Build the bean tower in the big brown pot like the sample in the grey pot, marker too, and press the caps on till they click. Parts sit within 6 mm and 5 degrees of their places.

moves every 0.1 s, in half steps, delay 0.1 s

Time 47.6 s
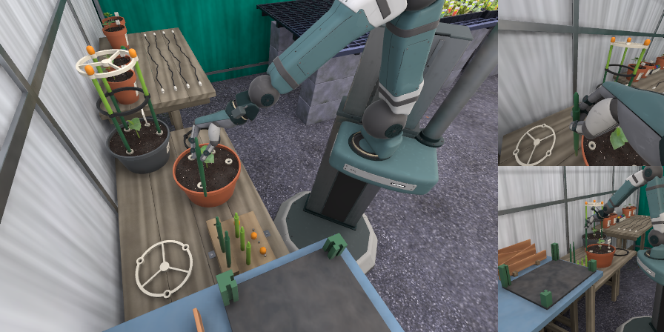C548 R469621369468579448414498551006t515533624i524554626m507555625e583531394

R470492567502512501500
R483504544502508501500
R491516525
R497528512500502500500
R499530504
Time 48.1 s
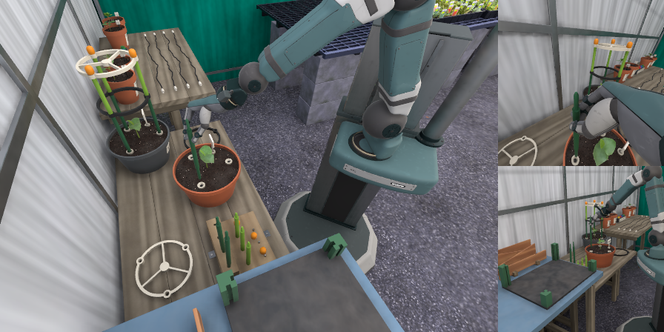C548 R463620383464580452419498558006t515533624i524554626m507555625e580532396

R502520501
R500508500
hold
hold
hold
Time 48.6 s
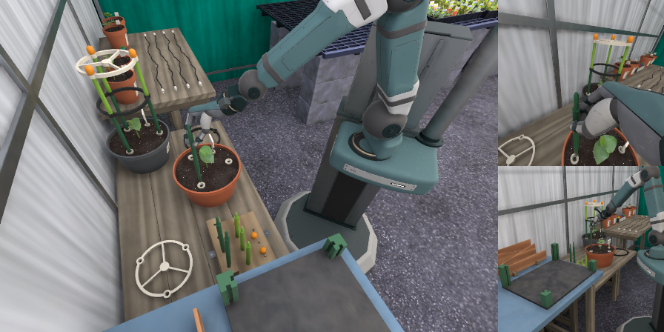C548 R462625383463580452419498559006t515533624i524554626m507555625e577533396

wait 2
R499502502498502499500
R499504502497504498500
R499506504494504498500
R499508504496504499500
R501512503
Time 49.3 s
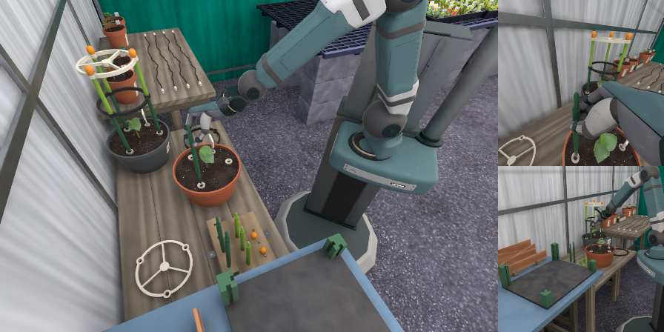C548 R462625384463579451421500561006t515533624i524554626m507555625e577533396

R500518500498502499500
R500528500
R500536500500500500500
R500544500
R500548500
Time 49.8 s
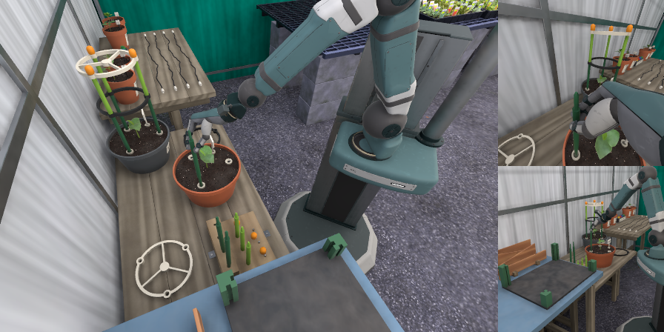C548 R462632384463579451421501561006t515533624i524554626m507555625e573534396

R500542500
R500534500
R502520501
hold
hold
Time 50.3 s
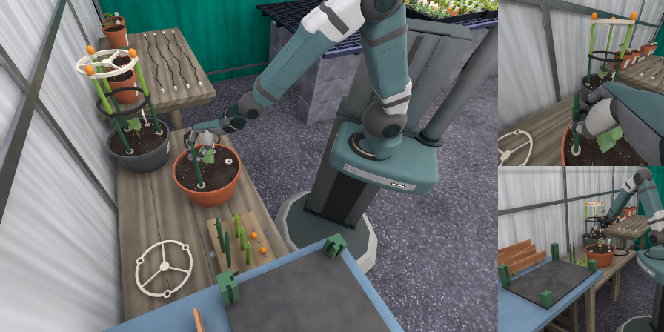C548 R462641384463579451421501561006t515533624i524554626m507555625e566537396

hold
Rt502511497i498494498m499496499
R502498501t501504499i499498499m500499499
R501496503t500499500i500501500m500501500
R502496504t500497500i500503500m500503500
R509492511500502500500t500495500i500505500m500505500
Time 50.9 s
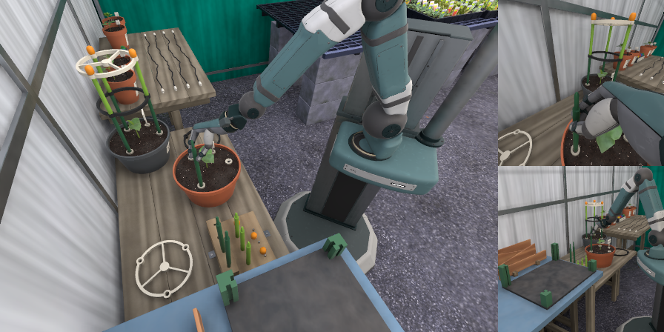C548 R462640384462579451421501562009t515532625i524555626m507557625e567537396

R516486520500504500500t500487500i500518499m500515500
R521478526500506500500t500492500i500514499m500512500
R525478527500506500500t500497500
R538486518i500501500
R551498503
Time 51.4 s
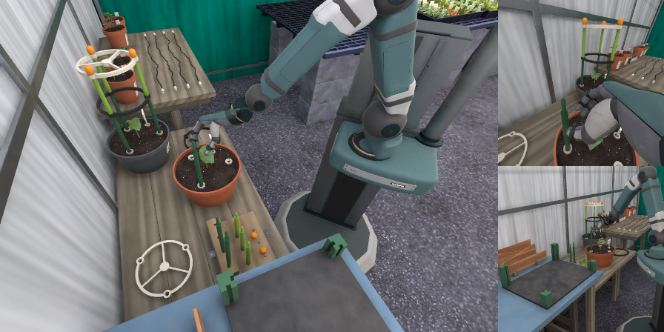C548 R467636389460578452424501565033t515522625i524571625m507570625e573534397

R565510478500496500500
R572520454500490500500
R562528428499484502500
R544534409499480502500
R526536397498476499500
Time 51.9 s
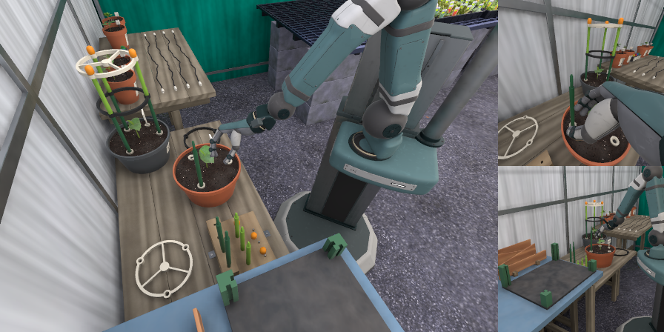C548 R483640379463578449419500558032t515523625i524570626m507571625e581532396

R513536391498476499500
R505534388497474501500
R501532387499476502500
R502530389499476502500
R505530392497478501500
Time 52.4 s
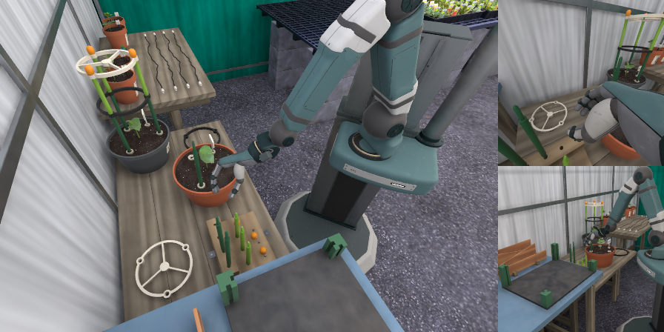C548 R486649353475577442408500540032t515523625i524570626m507571625e572535389

R498526405497482501500
R490522421499486502500
R488516439499488502500
R489512455500492500500
R495506475
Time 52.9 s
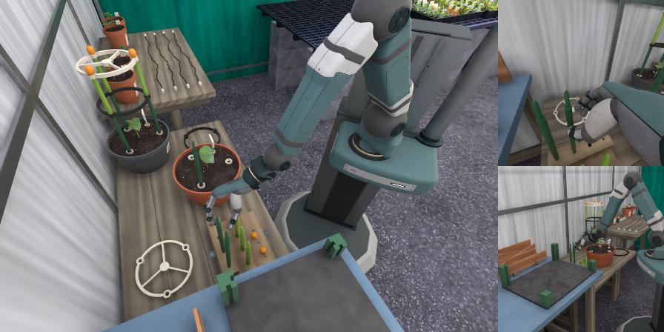C548 R485655333483577438404500527032t515523625i524570626m507571625e563540379

hold
hold
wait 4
R499500497t500506500i500494500m500495500
R498500496
R498500496500500500500t500506500i500494500m500495500
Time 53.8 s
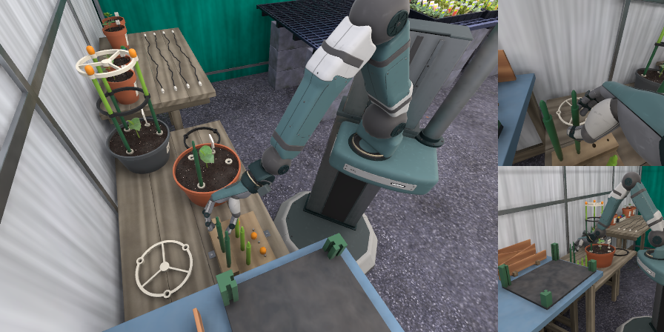C548 R485655331484577438403500526030t515524625i524569626m507569625e562541378

Rt500505500i500494500m500495500
Rt500505500i500494500m500495500
Rt500505500i499494500m500495500
Rt500505500i499494500m500495500
Rt500506500i500494500m500495500
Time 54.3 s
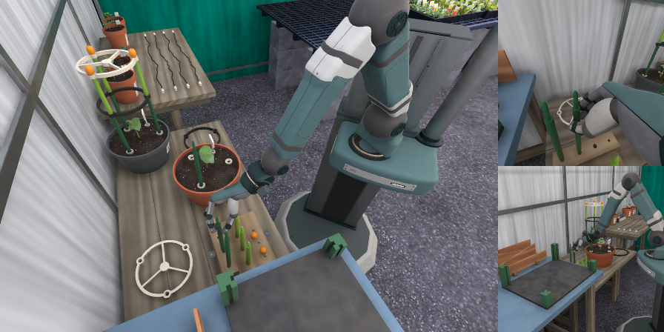C548 R484655330484577438403500525012t515533625i524559626m507561625e562542378

Rt500502499i500498499m500499499
Rt500507497i499497498m500498498
Rt501512495i498495497m499496497
Rt501515495i498493497m499494497
hold
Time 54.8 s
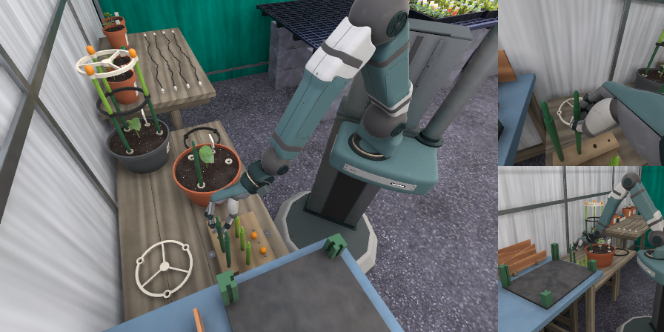C548 R484655330484577438403500525007t515535624i524556625m506559625e562542378

R500496500t502513496i499494498m500494498
R500482500
R502464501
R502444501
R500434500
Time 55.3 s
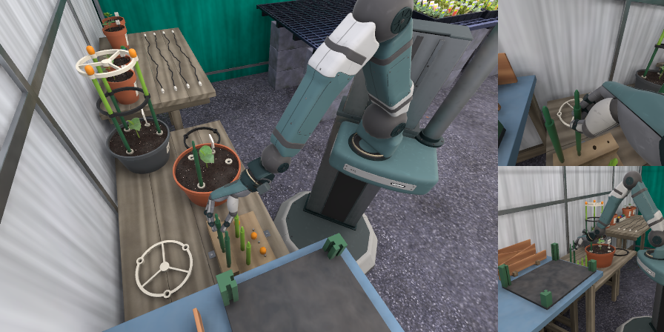C548 R484652330484577438403500526007t515536624i524556625m506559625e565540379

R497442501
R497456505
R487466520500504500500
R474468538500510500500
R458464559500514500500
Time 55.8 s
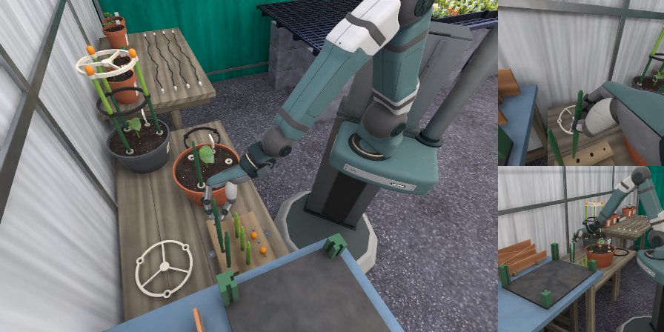C548 R483639332483577438404500527006t516536624i524556625m506559625e574535384

R448458574502518501500
R446456584502520501500
R446456589503520499500
R444456590503520499500
R443456592503520499500t500512496
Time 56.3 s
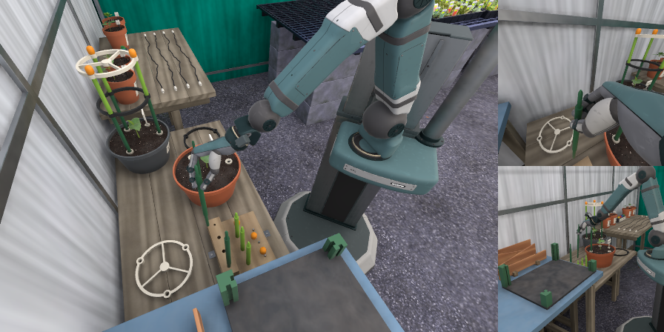C548 R471629350474577442409500541006t516536624i524556625m506559625e577533390

R447456594502518501500
R448458595502518501500
R451460599503518499500
R452462600503518499500
R458464602503518499500
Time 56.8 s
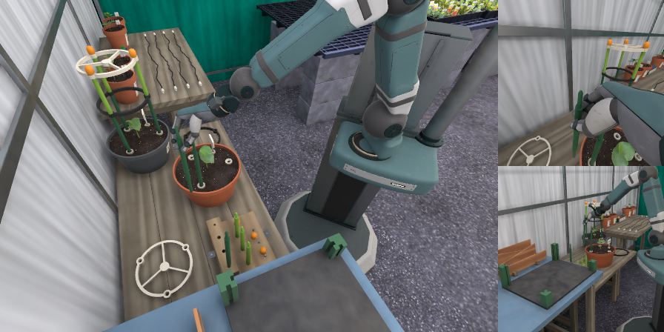C548 R457618373465578449417499555006t515536624i524556625m506559625e576533394

R463468605502518501500
R470476610502518501500
R479488611503518499500
R492506610503518499500
R503526603502518501500
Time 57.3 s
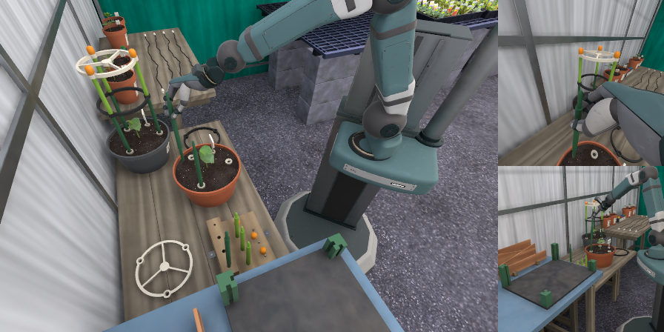C548 R448611400458579456427499568006t515536624i524556625m506559625e573534399

R508546578502514501500
R507556548500508500500
R503552524
R502542511
R502524504500500500500
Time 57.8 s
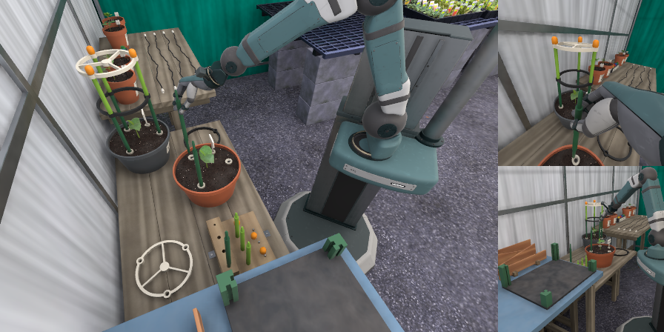C548 R448621416454580461434498575006t515536624i524556625m506559625e568536403

hold
hold
R500500500
hold
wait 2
R500504500503498499500
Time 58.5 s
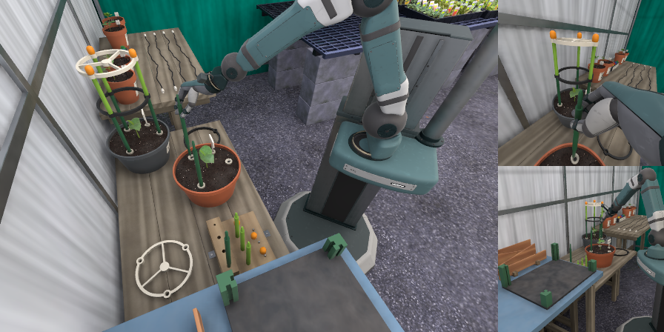C548 R448625417454580461434498575006t515536624i524556625m506559625e566537404

R498508499504496501500
R498510499504496501500
R499510497503496499500
R501512498503498499500
R500518500
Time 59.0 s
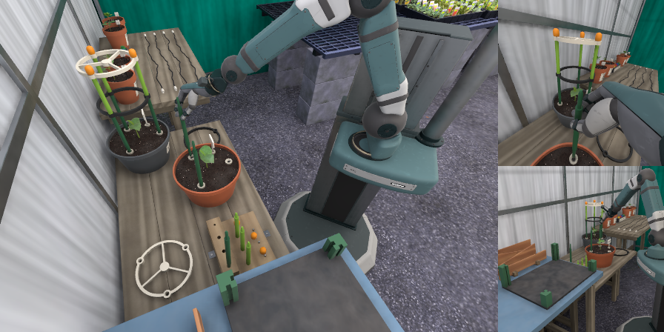C548 R448627417455581463432496573006t515536624i524556625m506559625e565538404

R500528500
R500536500
R500542500
R500546500
R500544500
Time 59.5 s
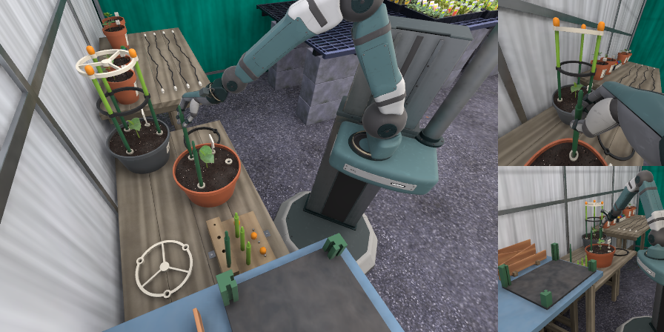C548 R448635417455581463432496573006t515536624i524556625m506559625e561540405

R500534500
R500518500
Rm500493497
hold
R500500500
Rt500509498i499496499m499495498
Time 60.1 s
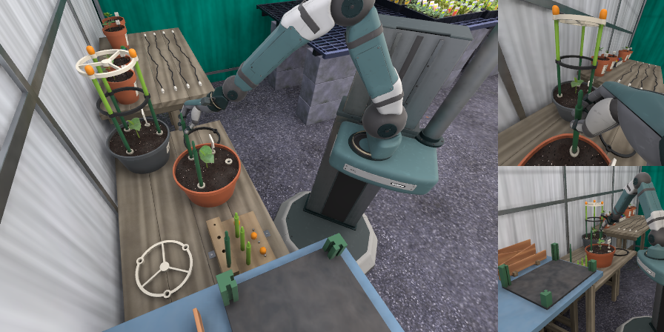C548 R448641417455581463432496573006t515536624i524556625m507559625e557542405

R502500501t500503499i500499499m500498499
R502498501t500499500i500501500m500501500
R502498504t500497500i500503500m500503500
R504496505t500495500i500505500m500505500
R509492511500502500500t500488500i500513500m500512500
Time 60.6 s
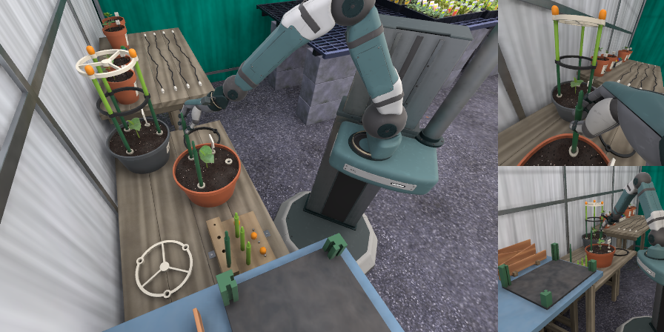C548 R448641417455581463432496573011t515534624i524558625m506561625e558542405

R516484520500504500500t500490500m500508500
R520480528500506500500t500494500
R523478527500506500500
R533482512
R545484497498502499500
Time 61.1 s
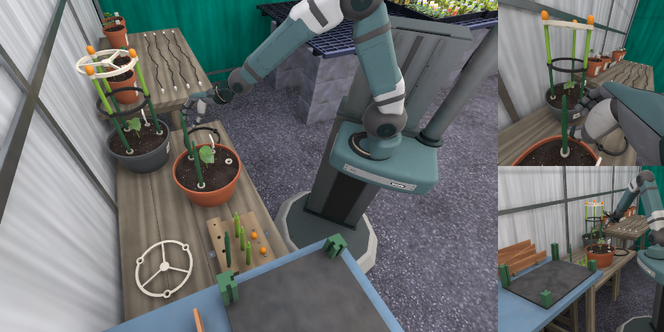C548 R453637422453581465435495576032t515523624i524570625m506570625e562540406

R566486477
R580488460497496501500
R582494439499492502500
R574502422498488499500
R558514406498482499500
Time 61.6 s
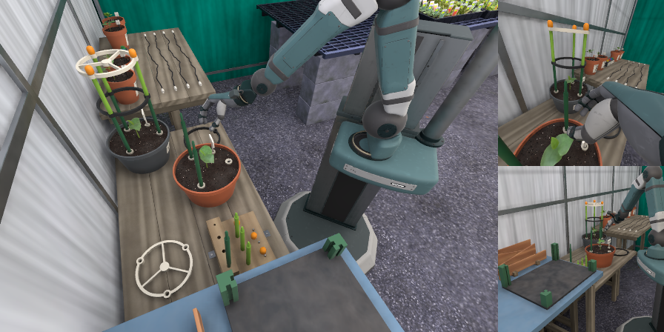C548 R471634413454580463433496574032t515523624i524570625m506570625e576533402

R540522397498480499500
R526528390497478501500
R517528389496476499500
R513530386496476499500
R512530385496476499500
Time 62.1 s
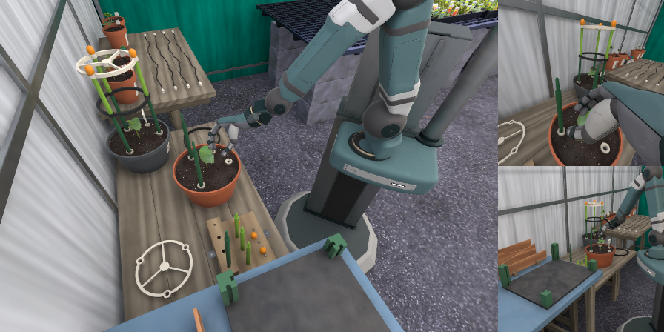C548 R480640387462580453421497561032t515523624i524570625m506570625e580532397

R512530385496476499500
R515528385496476499500
R522526385496476499500
R526522385497476501500
R528520386497476501500
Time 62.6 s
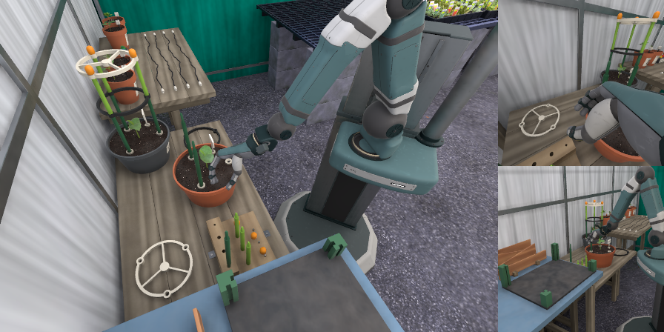C548 R485647359472578444410499543032t515523624i524570625m506570625e574534391

R528520386496476499500
R526520385496476499500
R521520389497476501500
R509520403497480501500
R500520418498486499500
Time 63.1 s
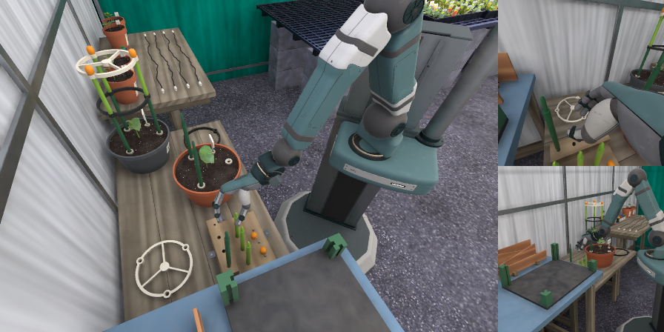C548 R491652332484577438403500524032t515523624i524570625m506570625e569537381

R494516436498490499500
R495512453500492500500
R498506474
hold
R501500498
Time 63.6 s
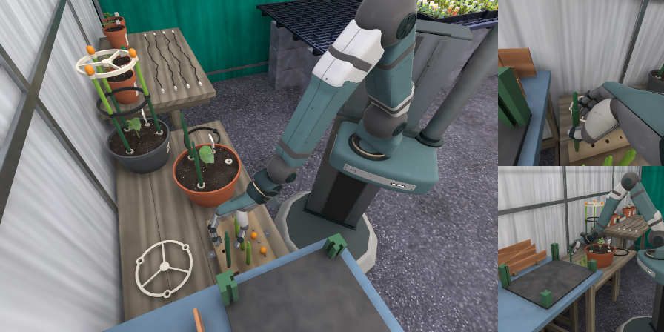C548 R490655320489577437401500517032t515523624i524570625m506570625e564541375

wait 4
R498500499t500506500i500495500m500495500
hold
R499500497500500500500t500505500i500495500m500495500
Rt500505500i500495500m500495500
R500500500t500504500i500495500m500495500
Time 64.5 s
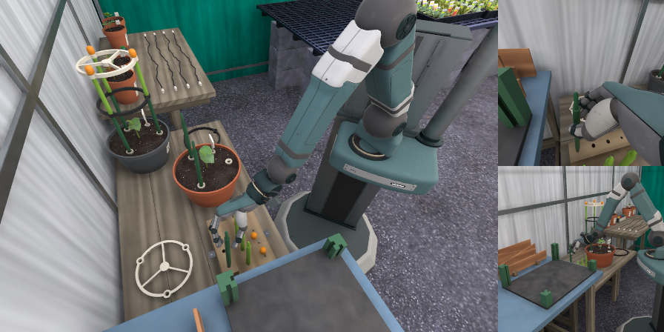C548 R490655320489577437401500517022t515529624i524566625m506565625e564542374

Rt500504500i500495500m500495500
Rt500504500i500495500m500495500
Rt500505500i500495500m500495500
Rt499500500i500495500m500499500
Ri500494500
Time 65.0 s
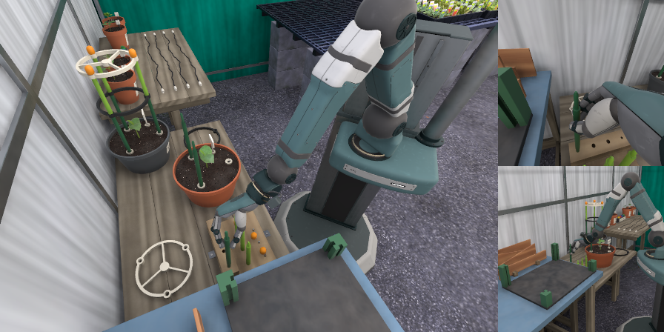C548 R490655320489577437401500517010t515534625i524558626m507559626e564542374

Rt500506498i499498499m500497498
Rt501512497i499498499m500495498
Rt502513496i499498498m500494498
Rt501511497
Ri499496498m499494498
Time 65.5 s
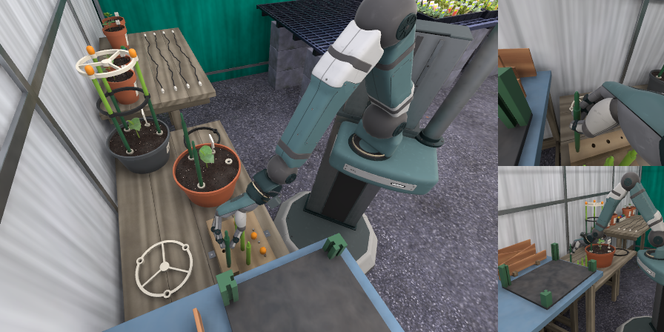C548 R490655320489577437401500517007t515535624i524556626m507558626e564542374

hold
hold
hold
hold
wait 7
R501490498
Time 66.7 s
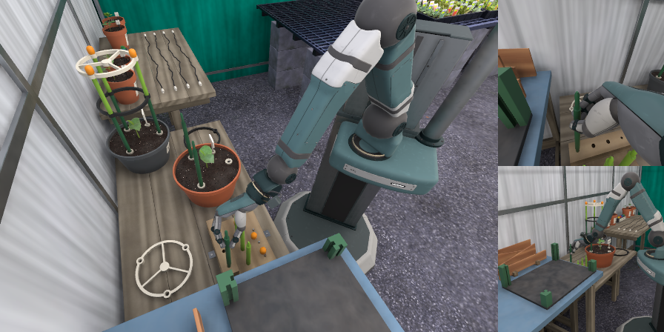C548 R490655320489577437401500517007t515535624i524556625m506558626e564542374

R501472498
R500452500
R500436500
R499428504
R499432512500502500500
